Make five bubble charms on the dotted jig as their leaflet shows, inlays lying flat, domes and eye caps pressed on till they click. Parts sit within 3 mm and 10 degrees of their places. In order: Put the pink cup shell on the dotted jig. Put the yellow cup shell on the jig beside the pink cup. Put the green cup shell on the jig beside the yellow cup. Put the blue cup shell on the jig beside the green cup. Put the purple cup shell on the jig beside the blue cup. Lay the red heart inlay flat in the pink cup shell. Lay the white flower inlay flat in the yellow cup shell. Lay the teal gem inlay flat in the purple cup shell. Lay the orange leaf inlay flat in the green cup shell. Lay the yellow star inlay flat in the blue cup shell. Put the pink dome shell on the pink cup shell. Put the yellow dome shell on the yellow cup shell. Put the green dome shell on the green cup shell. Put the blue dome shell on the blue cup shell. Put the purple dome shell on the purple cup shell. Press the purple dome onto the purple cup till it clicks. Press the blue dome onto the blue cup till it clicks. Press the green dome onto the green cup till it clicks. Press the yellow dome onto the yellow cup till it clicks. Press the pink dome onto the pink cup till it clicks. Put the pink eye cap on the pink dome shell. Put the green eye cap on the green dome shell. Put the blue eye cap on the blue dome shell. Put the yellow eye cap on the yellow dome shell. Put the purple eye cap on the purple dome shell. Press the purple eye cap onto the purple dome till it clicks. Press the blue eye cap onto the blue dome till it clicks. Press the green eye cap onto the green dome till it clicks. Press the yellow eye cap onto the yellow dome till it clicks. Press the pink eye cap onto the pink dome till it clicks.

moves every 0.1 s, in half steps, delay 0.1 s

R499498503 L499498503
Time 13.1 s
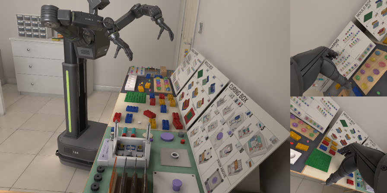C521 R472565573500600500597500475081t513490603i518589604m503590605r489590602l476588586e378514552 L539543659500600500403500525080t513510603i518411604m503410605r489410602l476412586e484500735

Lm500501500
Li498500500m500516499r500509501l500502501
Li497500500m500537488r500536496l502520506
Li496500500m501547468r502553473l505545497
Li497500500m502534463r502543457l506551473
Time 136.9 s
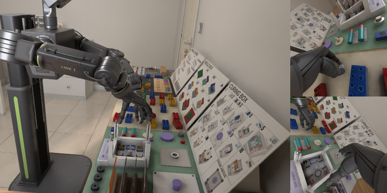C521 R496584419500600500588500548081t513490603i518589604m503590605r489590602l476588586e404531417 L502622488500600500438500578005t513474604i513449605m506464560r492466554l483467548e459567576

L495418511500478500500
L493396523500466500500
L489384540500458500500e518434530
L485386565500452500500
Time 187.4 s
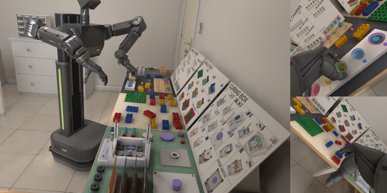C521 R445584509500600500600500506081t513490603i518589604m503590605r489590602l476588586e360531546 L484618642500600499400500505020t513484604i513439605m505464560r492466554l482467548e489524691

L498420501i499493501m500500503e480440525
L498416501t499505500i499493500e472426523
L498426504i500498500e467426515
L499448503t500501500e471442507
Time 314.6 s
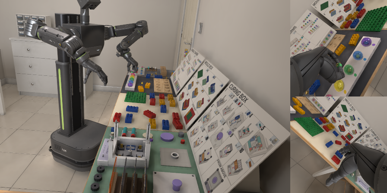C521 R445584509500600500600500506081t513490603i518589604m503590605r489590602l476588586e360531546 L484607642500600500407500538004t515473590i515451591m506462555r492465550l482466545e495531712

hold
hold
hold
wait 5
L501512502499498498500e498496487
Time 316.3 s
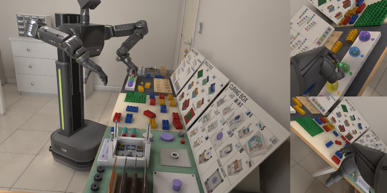C521 R445584509500600500600500506081t513490603i518589604m503590605r489590602l476588586e360531546 L484615642500600500407500536004t515473590i515451591m506462555r492465550l482466545e495531706

hold
hold
Lt500499500i500501500
Lt500501500i500499500
Lt500502500
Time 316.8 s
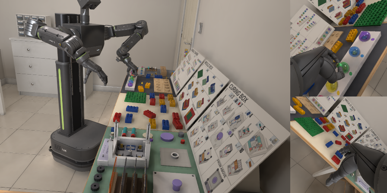C521 R445584509500600500600500506081t513490603i518589604m503590605r489590602l476588586e360531546 L484615642500600500407500536004t515473591i515451591m506462555r492465550l482466545e495531706

Lt500502500i500498500
Lt500503500i500497500
Lt500505500i499493500m500500501r500500501l500500501
Lt500503500m500501504r500501502l500500502
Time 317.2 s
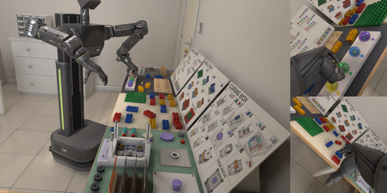C521 R445584509500600500600500506081t513490603i518589604m503590605r489590602l476588586e360531546 L484615642500600500407500536008t515476591i515448592m506462555r492465550l482466545e495531706

Lm500500505r500502503l500500503
Lm500500505
L498496501r500500502
L498486501r500499503l501501502
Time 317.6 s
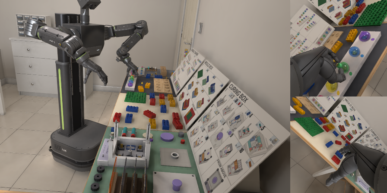C521 R445584509500600500600500506081t513490603i518589604m503590605r489590602l476588586e360531546 L484615642500600500407500536013t515479591i514443591m506463560r492467552l482466548e495531706

L501470504
L511450517500494500500l500500501e486446519
L525436534500486500500l500500501e481430536
L548438562500474500500m499501501e480434565
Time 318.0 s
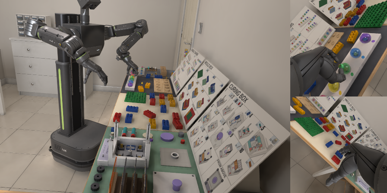C521 R445584509500600500600500506081t513490603i518589604m503590605r489590602l476588586e360531546 L485611643500600500406500535013t515479591i514443591m506463562r492466555l482467549e493525709

L567448585500466500500e484456594
L585466605500462500500e485480610
L593478614500460500500e484496615
L595488617500460500500e483514621
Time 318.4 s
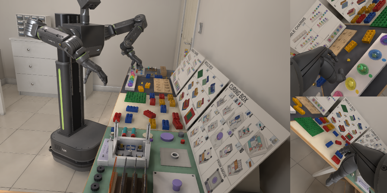C521 R444584509500600500600500506081t513490603i518589604m503590605r489590602l476588586e360531546 L493603653500600499402500522013t515479591i514443592m505464563r492466555l482467550e491520720

L595494617500458500500
L596498619500458500500
L596500619502458499500
L597500620502458499500e471526588
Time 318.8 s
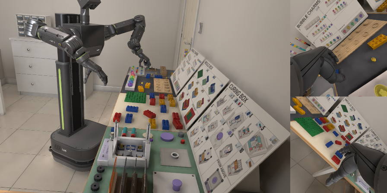C521 R444584509500600500600500506081t513490603i518589604m503590605r489590602l476588586e360531546 L508602670500600499400500501013t515479591i514443592m505464563r492466555l482467550e489522738

L597500620502458499500e471524576
L597500620502458499500e472522566
L597500620502458499500e474530560
L596500619502460499500e479540552
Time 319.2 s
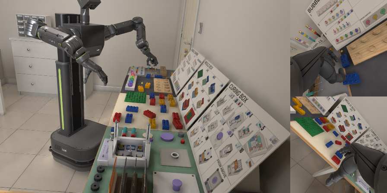C521 R445584509500600500600500506081t513490603i518589604m503590605r489590602l476588586e360531546 L523602687500600499402500479013t515479591i514443592m505464563r492466555l482467550e484527751

L597500620502460499500e482544545
L596502621502458499500e487536532
L596502621502458499500
L597500620502458499500e499528510
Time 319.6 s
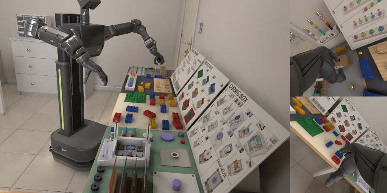C521 R445584509500600500600500506081t513490603i518589604m503590605r489590602l476588586e360531546 L537602705500600499409499459013t515479591i514443592m505464563r492466555l482467550e481532759

L596498619501458497500
L596500619501458497500
L596500619501458497500
L596500619502460499500
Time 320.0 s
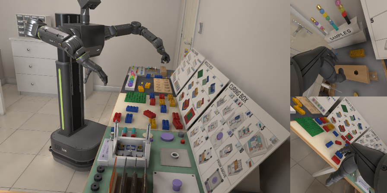C521 R445584509500600500600500506081t513490603i518589604m503590605r489590602l476588586e360531546 L554602725500600499421499438013t515479591i514443592m505464563r492466555l482467550e481537760

L595498617502460499500
L588500610502462499500
L578502597501466497500
L560508573501474497500
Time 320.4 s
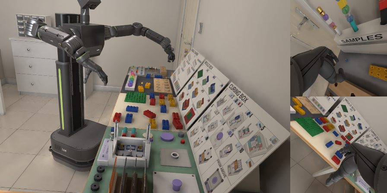C521 R445584509500600500600500506081t513490603i518589604m503590605r489590602l476588586e360531546 L567602740499600499434499425013t515479591i514443592m505464563r492466555l482467550e484538755

L539514549502482496500
L522518526
L510518512
L503512505502498499500
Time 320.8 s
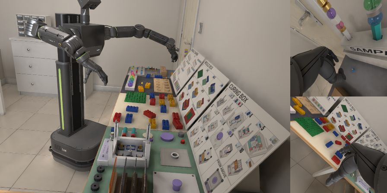C521 R445584509500600500600500506081t513490603i518589604m503590605r489590602l476588586e360531546 L574604750500600499443499418013t515479591i514443592m505464563r492466555l482467550e488542749

L499508503
hold
hold
hold
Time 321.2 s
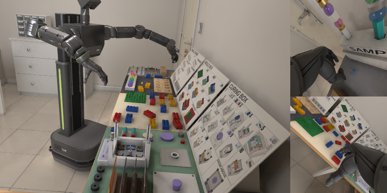C521 R445584509500600500600500506081t513490603i518589604m503590605r489590602l476588586e360531546 L575606750500600499444500417013t515479591i514443592m505464563r492466555l482467550e489543748

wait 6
L497498499
hold
hold
hold
L501508497
L501520494500502500500
L501538494
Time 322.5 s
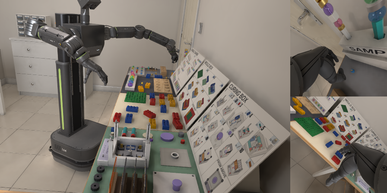C521 R445584509500600500600500506081t513490603i518589604m503590605r489590602l476588586e360531546 L575606750500600500444500417013t515479591i514443592m505464563r492466555l482467550e489543748

L499550496e507534488
L499558498
L498562501
L498562501
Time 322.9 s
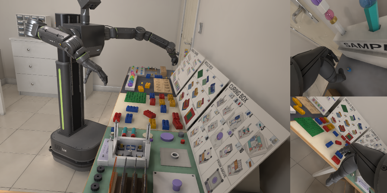C521 R445584509500600500600500506081t513490603i518589604m503590605r489590602l476588586e360531546 L575613749500600500443500418013t515479591i514443592m505464563r492466555l482467550e490547746

L498560501
L497554499
L497546499
L497534499
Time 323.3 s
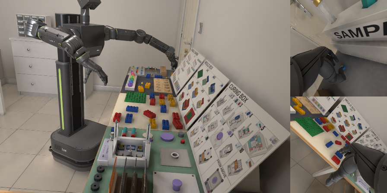C521 R445584509500600500600500506081t513490603i518589604m503590605r489590602l476588586e360531546 L576622749500600500443500418013t515479591i514443592m505464563r492466555l482467550e491552743

L498524501
L498514501
hold
hold
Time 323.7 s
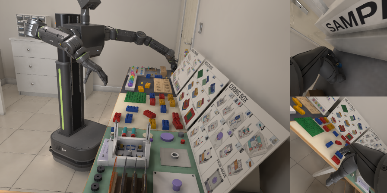C521 R445584509500600500600500506081t513490603i518589604m503590605r489590602l476588586e360531546 L576627749500600500443500418013t515479591i514443592m505464563r492466555l482467550e492555742

hold
Lt500497500i500502500
L497500502t500495500i500504501
hold
Li501505501
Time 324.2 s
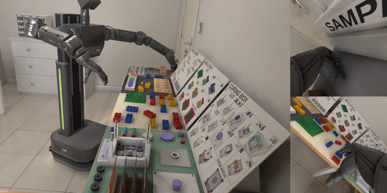C521 R445584509500600500600500506081t513490603i518589604m503590605r489590602l476588586e360531546 L576627749500600500443500418007t515475591i515446592m505464562r492466555l482467550e492555742

Lt500498500i501505500
Li501505500
Lt500498500i500505500
Lt500501499i500501499
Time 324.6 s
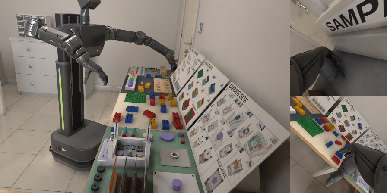C521 R445584509500600500600500506081t513490603i518589604m503590605r489590602l476588586e360531546 L575627749500600500443500418003t515473591i516450592m505464562r492466555l482467550e492555742

Lt500499498i500502498m500500498r500500498l500500498
Lm501500497
Lt500497499i500503500r500500497l500500498
Lm500500497l500500498
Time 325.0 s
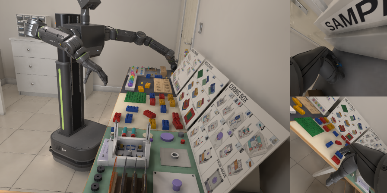C521 R445584509500600500600500506081t513490603i518589604m503590605r489590602l476588586e360531546 L575627749500600500443500418003t514474589i515451590m505464560r492466554l482467548e492555742

Lm500500497r500500498
Lt501497499i501503499r499500498l500500498
Lt501496499m500499498l500499498
Lr500499499
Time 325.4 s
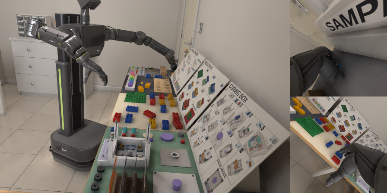C521 R445584509500600500600500506081t513490603i518589604m503590605r489590602l476588586e360531546 L575627749500600500443500418003t514473590i516452591m506464557r492466551l482467546e492555742

L497498499
L497488499
L498470501
L497442502
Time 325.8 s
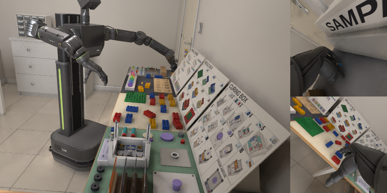C521 R445584509500600500600500506081t513490603i518589604m503590605r489590602l476588586e360531546 L575627749500600500443500418003t515473590i516451592m505463556r492466550l482466545e491555742

L497416502500502500500
L496408501500510500500
L493408497500522500500r499499499e481452541
L487410494500534500500e468448554
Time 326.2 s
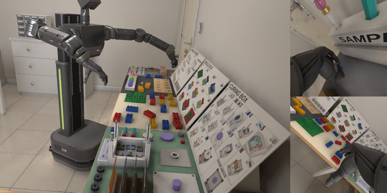C521 R445584509500600500600500506081t513490603i518589604m503590605r489590602l476588586e360531546 L575615749500600500441500419003t515473590i516451592m505463556r492465550l482466545e490550746

L478412488500542500500
L464416481500546500500
L454422473500548500500
L441432464498550501500
